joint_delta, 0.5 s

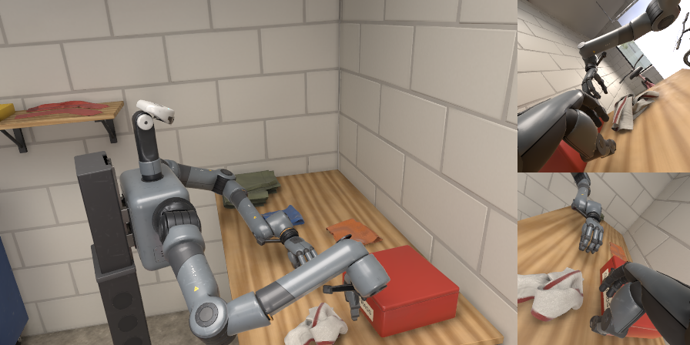R joints -11 68 33 97 108 -92 -60, 426 -513 115, 6 8 -100, 52 85 10, 45, tips 17 16 123, 26 78 124, 6 77 124, -15 78 121. L joints 67 22 -84 98 47 -7 22, 420 -292 66, 0 -59 -81, -2 81 -59, 33, tips 17 -22 124, 26 -72 124, 6 -72 124, -15 -72 121. Torso joints 567. Base. Camera -120 -1192 844, 38 85 -37, 90 -43 -6

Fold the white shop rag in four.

R550520433416516451380501t500500500i500500500m500500500r500500500 L545405431384539626481501t500500500i500500500m500499501r499499500 B500500500
